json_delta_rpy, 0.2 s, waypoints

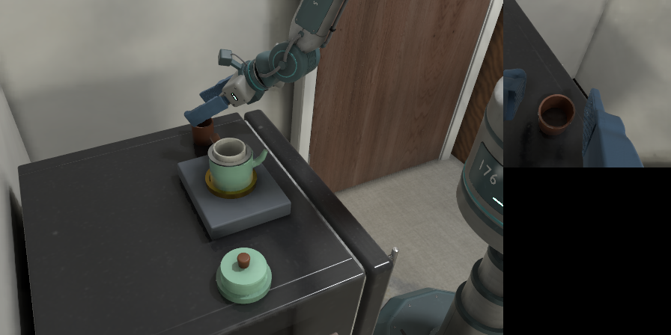R 627 -392 94, 58 -57 -58, -65 -76 10, 69. Base. Camera 792 487 635, -23 -74 -64, -96 29 0

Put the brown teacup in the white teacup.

{"arm": {"position": {"x": 0.6, "y": 0.3, "z": -13.5}}, "base": {"forward": 0.2, "left": 0.0, "turn_left": 0.0}}
